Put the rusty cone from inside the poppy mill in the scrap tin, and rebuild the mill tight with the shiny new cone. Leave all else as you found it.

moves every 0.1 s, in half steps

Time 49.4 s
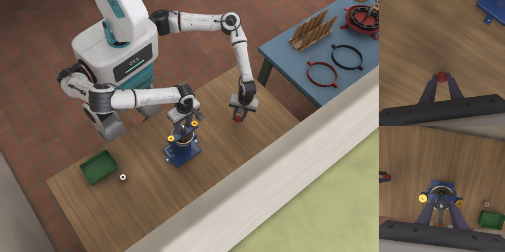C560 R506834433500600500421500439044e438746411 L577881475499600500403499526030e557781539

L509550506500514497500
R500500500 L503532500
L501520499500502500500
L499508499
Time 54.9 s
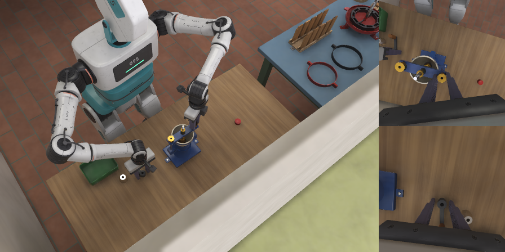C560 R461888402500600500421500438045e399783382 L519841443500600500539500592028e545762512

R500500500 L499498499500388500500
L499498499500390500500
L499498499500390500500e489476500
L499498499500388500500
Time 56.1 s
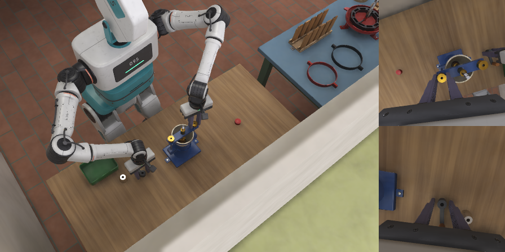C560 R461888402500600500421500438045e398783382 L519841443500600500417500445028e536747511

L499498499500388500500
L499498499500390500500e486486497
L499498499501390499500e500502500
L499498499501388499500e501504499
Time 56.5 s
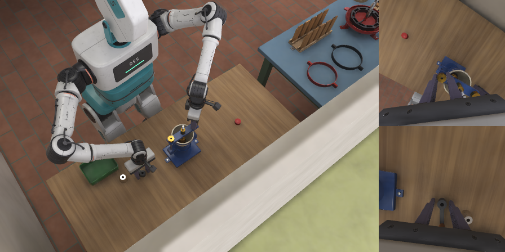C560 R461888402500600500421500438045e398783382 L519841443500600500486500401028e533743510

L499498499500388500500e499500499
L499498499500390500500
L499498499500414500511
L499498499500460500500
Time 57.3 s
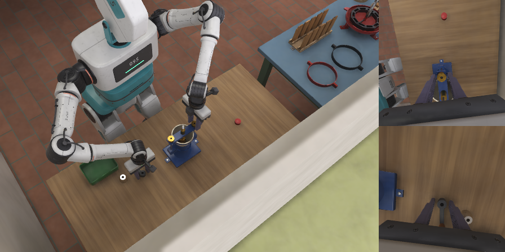C560 R461888402500600500421500438045e398783382 L519840442500600500563500423039e530741510

L501502501500528500500
L501502501500574500500
L501500501500606500500
L500500500500616500500
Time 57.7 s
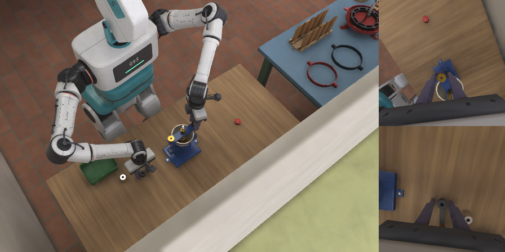C560 R461888402500600500421500438045e398783382 L519840442500600500520500402039e534745511

L500500500500618500500
L500500500500618500500
L500500500499616501500e518524504
L500502500499616501500
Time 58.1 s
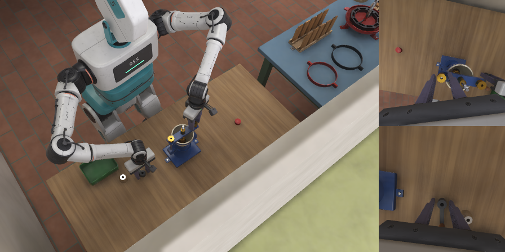C560 R461888402500600500421500438045e398783382 L519840442500600500436500423039e539751511

L500500500500618500500
L500500500500618500500
L500500500499616501500e513520504
L501500501499616501500
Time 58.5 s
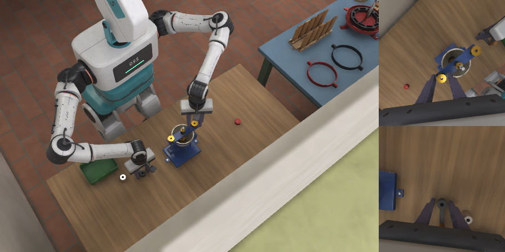C560 R461888402500600500421500438045e398783382 L519840442500600500400500502039e543757512

L500500500500618500500
L500502500500618500500
L500500500500616500500
L500500500500616500500e506514500
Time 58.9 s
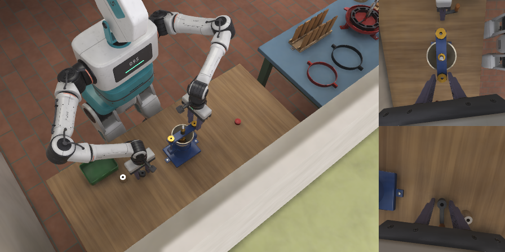C560 R461888402500600500421500438045e398783382 L519840442500600500439500579039e545762512

L500500500500618500500
L500500500500618500500
L500500500499616501500
L500500500500616500500e506514503
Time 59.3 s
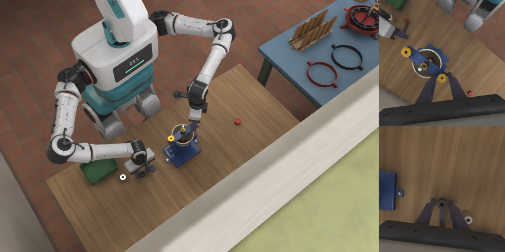C560 R461888402500600500421500438045e398783382 L519840442500600500524500597039e547766512

L500502500500618500500
L499500499500618500500
L500500500500616500500e503514497
L501500501500616500500
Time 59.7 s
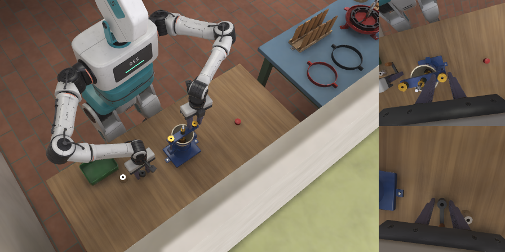C560 R461888402500600500421500438045e398783382 L519840442500600500591500542039e548770512

L500500500500590500461
L500500500500544500500
hold
hold
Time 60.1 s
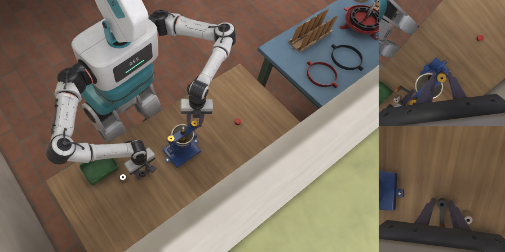C560 R461888402500600500421500438045e398783382 L519840442500600500600500502033e548771512

hold
hold
L500500500500474500500
L500500500500426500500e496484499
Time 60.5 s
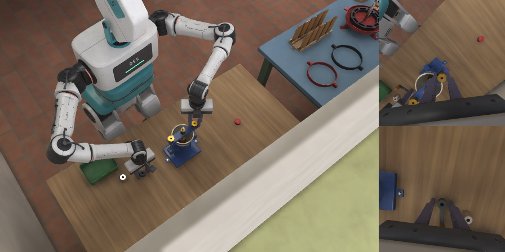C560 R461888402500600500421500438045e398783382 L519840442500600500600500510027e548771512

L500500500501392499500
L500500500501384499500
L500500500500384500500
L500500500500382500500e496482504
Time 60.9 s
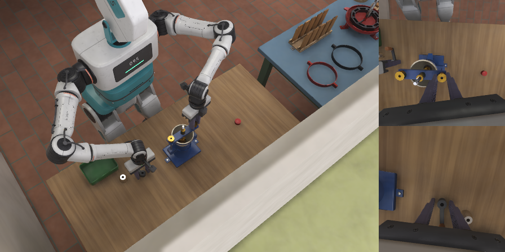C560 R461888402500600500421500438045e399783382 L519840442500600500559500581027e547768512

L499500499500382500500
L499500499500382500500
L499500499500382500500e493480499
L499500499500384500500
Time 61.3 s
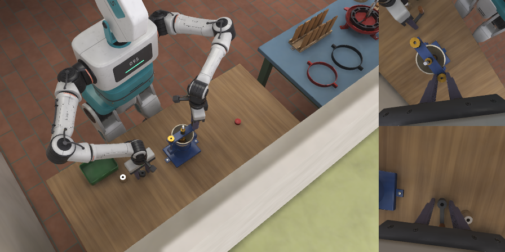C560 R461888402500600500421500438045e398783382 L519840443500600500473500596026e546763512

L499500499501384499500
L499500499501382499500e489478497
L499500499500382500500
L499500499500384500500
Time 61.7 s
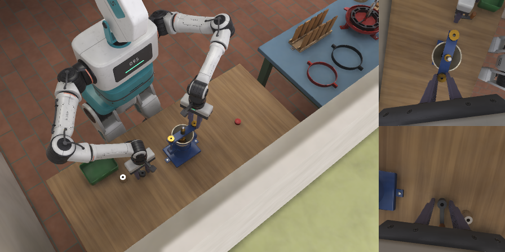C560 R461888402500600500421500438045e399783382 L519840443500600500408500539026e544759512

L499500499500384500500e487474499
L499500499500382500500
L499500499500382500500
L500500497501382499500
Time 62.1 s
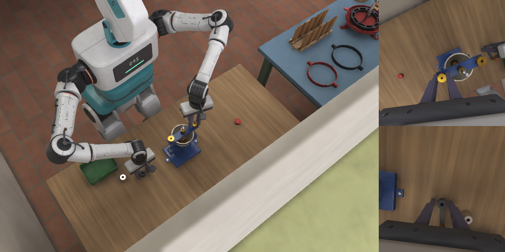C560 R461888402500600500421500438045e398783382 L519840443500600500412500453026e541754512

L500500497501382499500e480472494
L500500497500384500500
L499500499501384499500
L499500499501382499500e473468493
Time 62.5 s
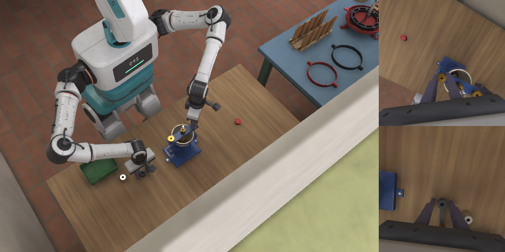C560 R461888402500600500421500438045e398783382 L519840443500600500482500402026e537748511

L499500499500382500500
L499500499500382500500
L499500499501410501513
L499500499501458501500
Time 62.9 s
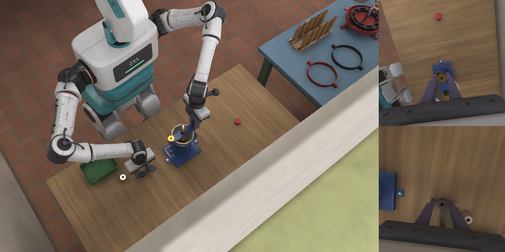C560 R461888402500600500421500438045e398783382 L519840443500600500559500420026e532742510

hold
L499500499500500500500
hold
hold
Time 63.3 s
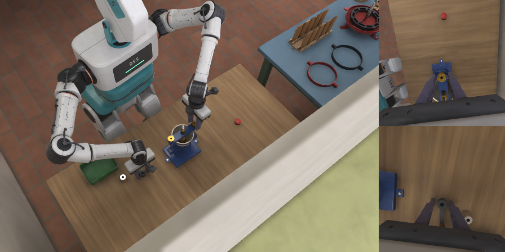C560 R461888402500600500421500438045e398783382 L519840442500600500563500423039e532742510

hold
hold
L500500500500550500500
L500500500500600500500
L503500500500616500500e524526504
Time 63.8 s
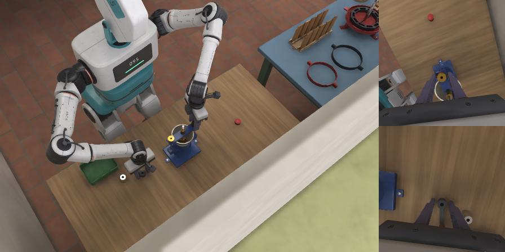C560 R461888402500600500421500438045e398783382 L519840442500600500530500405039e534745511

L503500500500616500500
L500500500500616500500
L500500500500618500500
L500500500500618500500
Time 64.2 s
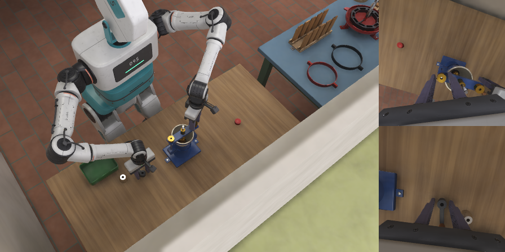C560 R461888402500600500421500438045e398783382 L519840442500600500445500417039e539751511

L500500500499616501500e516522504
L500500500499616501500
L499502501500618500500
L500502500500618500500
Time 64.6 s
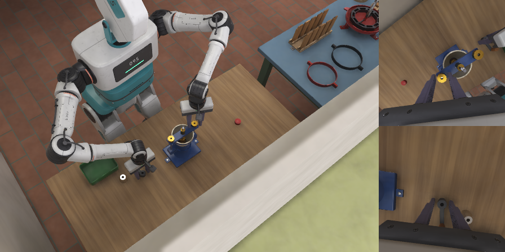C560 R461888402500600500421500438045e399783382 L519840442500600500400500491039e543756512

L500500500500616500500
L500500500500616500500e507516501
L500500500499618501500
L500500500499618501500
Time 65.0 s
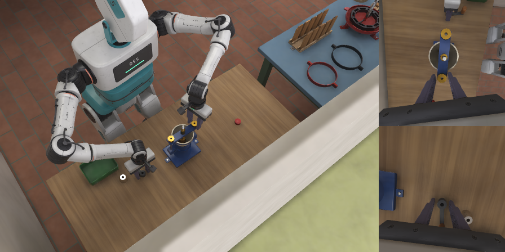C560 R461888402500600500421500438045e398783382 L519840442500600500431500572039e545761512

L500500500500616500500
L500500500500616500500e503514494
L500500500500618500500
L500500500500618500500
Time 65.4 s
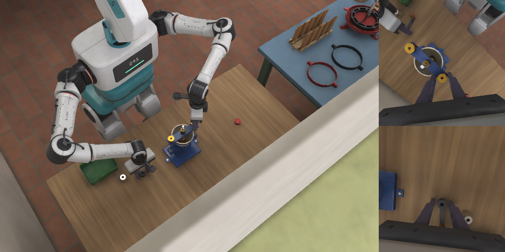C560 R461888402500600500421500438045e398783382 L519840442500600500513500599039e547765512

L500502500500618500500
L500500500500616500500e503514497
L500500500500616500500
L500500500500618500500
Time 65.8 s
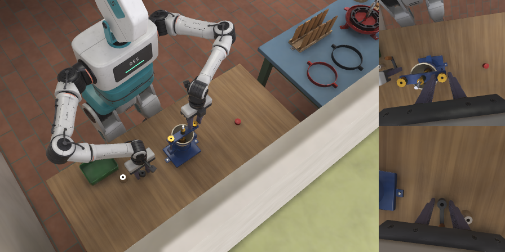C560 R461888402500600500421500438045e398783382 L519840442500600500585500552039e548769512

L500500500500610500461e503510500
L500500500500568500500
L500500500
hold
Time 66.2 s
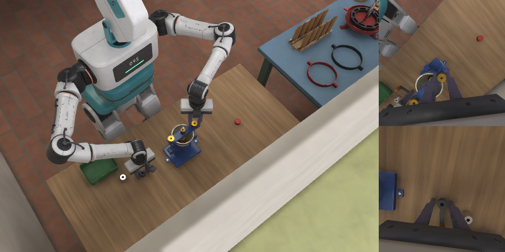C560 R461888402500600500421500438045e399783382 L519840442500600500600500502027e548771512

L500500500500492500500
L500500500500450500500
L500500500500406500500
L500500500500386500500e496484501
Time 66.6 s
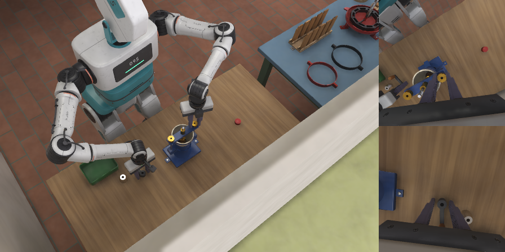C560 R461888402500600500421500438045e399783382 L519840442500600500593500538027e548770512

L500500500500382500500
L500500500500382500500
L499500499500384500500e494482500
L499500499500384500500
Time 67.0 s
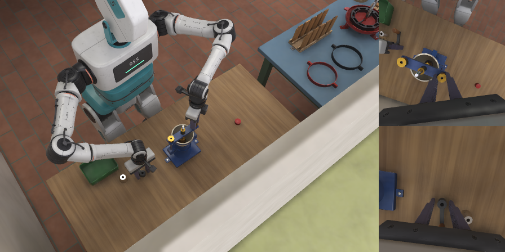C560 R461888402500600500421500438045e398783382 L519840442500600500529500596026e547766512

L499500499500382500500
L499500499500382500500e492480497
L499500499500382500500
L499500499501382501500
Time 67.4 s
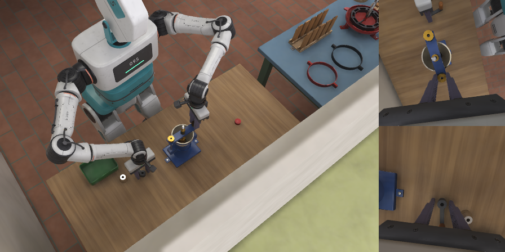C560 R461888402500600500421500438045e398783382 L519840443500600500443500582026e545762513

L499500499501384501500e490478496
L499500499501384501500
L499500499500382500500
L500500497500382500500
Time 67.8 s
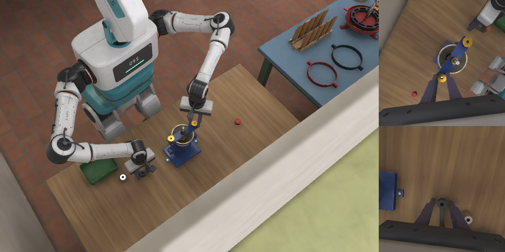C560 R461888402500600500421500438045e399783382 L519840443500600500400500507026e543757513

L500500497501382501500e484474496
L500500497501384501500
L500500497500384500500
L500500497500382500500
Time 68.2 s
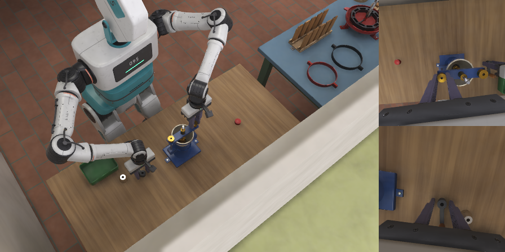C560 R461888402500600500421500438045e399783382 L519840443500600500432500426026e540752512

L500500497500382500500
L500500497501382499500e475468494
L500500497500382500500
L500500497500384500500
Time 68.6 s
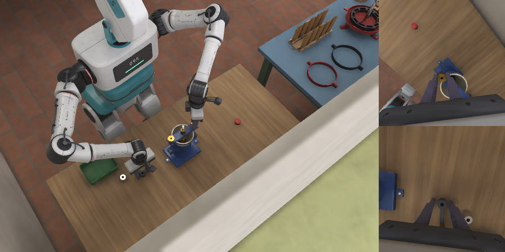C560 R461888402500600500421500438045e399783382 L519840443500600500516500401026e536746511

L500500497501392499513
L500500497500432500500
L499500499500476500500
L500500500
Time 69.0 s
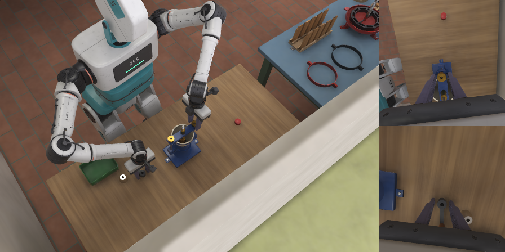C560 R461888402500600500421500438045e398783382 L519840442500600499563500423039e532742510

L501500501501510501500
L501500501500550500500
L500500500500594500500
L500500500500614500500e521526504
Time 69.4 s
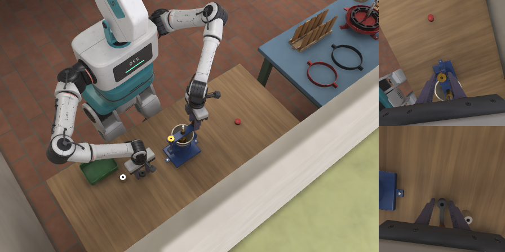C560 R461888402500600500421500438045e398783382 L519840442500600500531500405039e535745511

L500500500500616500500
L500500500500618500500
L500500500500618500500
L500502500499616501500
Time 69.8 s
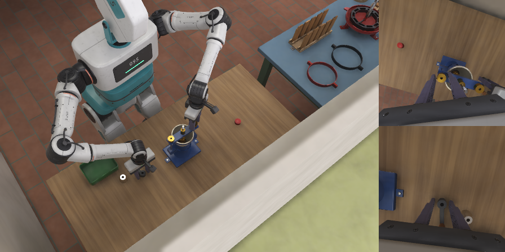C560 R461888402500600500421500438045e398783382 L519840442500600500445500417039e539751512

L500502500499616501500e516522504
L501500501500618500500
L500500500500618500500
L500500500500616500500
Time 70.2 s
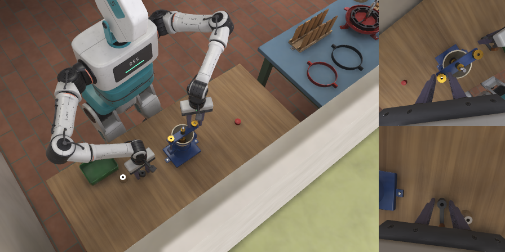C560 R461888402500600500421500438045e398783382 L519840442500600500400500491039e543757512

L500500500499616501500
L500500500499618501500e510520501
L500500500500618500500
L500500500500618500500
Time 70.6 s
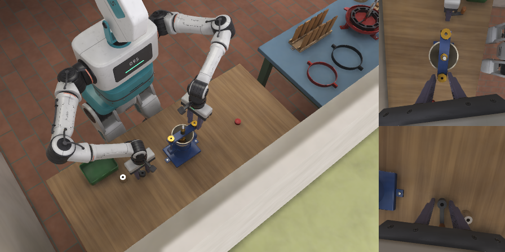C560 R461888402500600500421500438045e398783382 L519840442500600500431500572039e545762512

L500502500500616500500e506516500
L500500500500616500500
L499500501500618500500
L500500500500618500500
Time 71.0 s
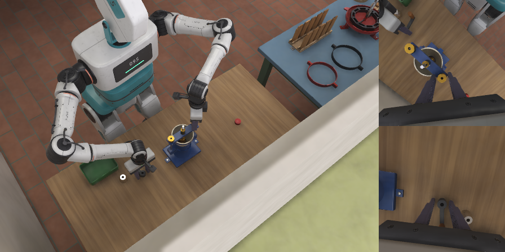C560 R461888402500600500421500438045e398783382 L519840442500600500513500599039e547766512

L500500500500616500500e504514499
L501500499500616500500
L500500500500618500500
L500502500501618501500e503512500
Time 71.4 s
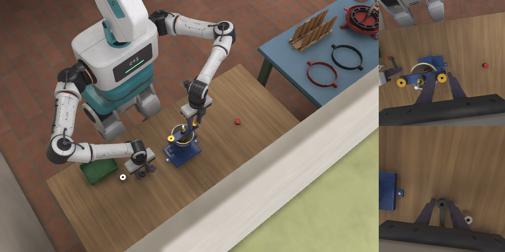C560 R461888402500600500421500438045e398783382 L519840442500600500586500552039e548770512

L500500500500608500461
L500500500500568500500
hold
hold
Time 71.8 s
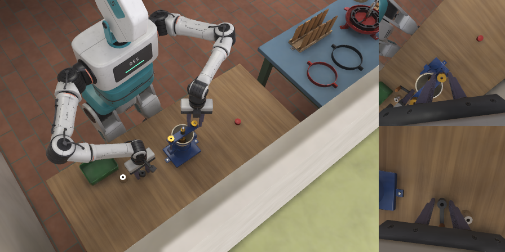C560 R461888402500600500421500438045e398783382 L519840442500600500600500502033e548771512

hold
hold
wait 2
L500500500500450500500
L500500500500400500500
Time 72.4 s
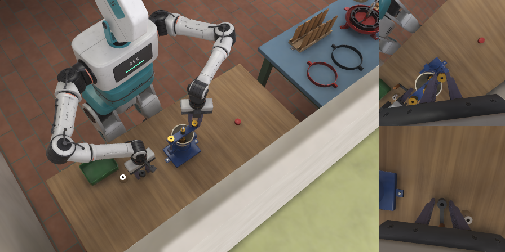C560 R461888402500600500421500438045e398783382 L519840442500600500599500517027e548771512

L500500500500384500500e496482501
L500500500500384500500
L500500500501384499500
L499500499500384500500
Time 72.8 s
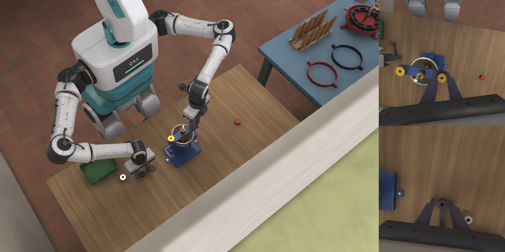C560 R461888402500600500421500438045e398783382 L519840442500600500549500587026e547767512

L499500499500382500500e494480500
L499500499500382500500
L499500499500382500500
L499500499500382500500e490478499
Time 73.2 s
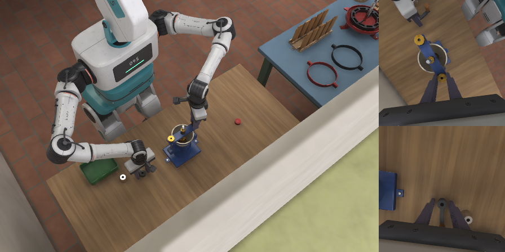C560 R461888402500600500421500438045e399783382 L519840443500600500462500593026e546764513

L499500499500384500500
L499500499500384500500
L499500499500382500500
L499500499501382501500
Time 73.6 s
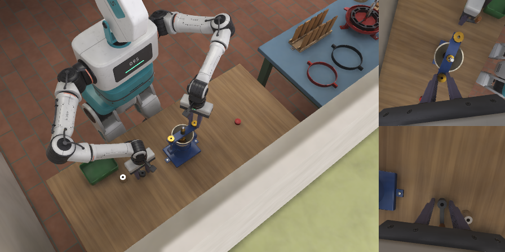C560 R461888402500600500421500438045e398783382 L519840443500600500404500529026e544759513

L499500499501382501500e486474497
L500500497500384500500
L500500497500384500500
L500500497500382500500
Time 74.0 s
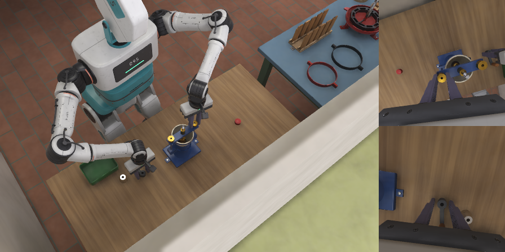C560 R461888402500600500421500438045e398783382 L519840443500600500418500443026e541754512

L500500497500382500500
L500500497500382500500e479470496
L500500497501382501500
L500500497501384501500
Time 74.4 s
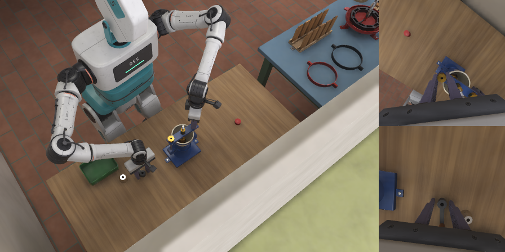C560 R461888402500600500421500438045e398783382 L519840443500600500493500400026e537748512

L500500497500384500500
L500500497500390500513
L500500497500432500500
L499500499500476500500
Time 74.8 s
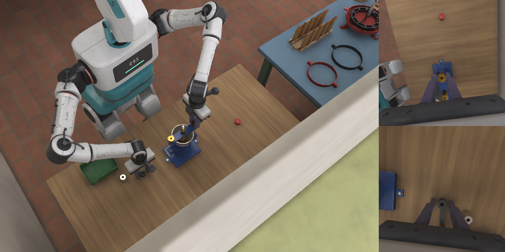C560 R461888402500600500421500438045e398783382 L519840443500600500562500421026e533743511

hold
hold
L500500500
L501500501500510500500
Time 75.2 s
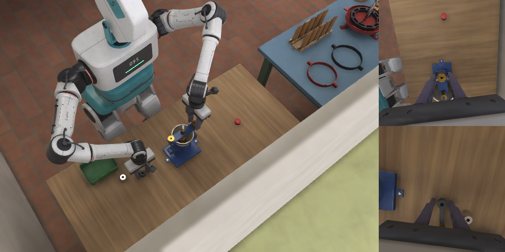C560 R461888402500600500421500438045e398783382 L519840442500600500563500423039e533743511

L500500500500550500500e508508500
L500500500500594500500
L501500501500614500500
L501500501500618500500
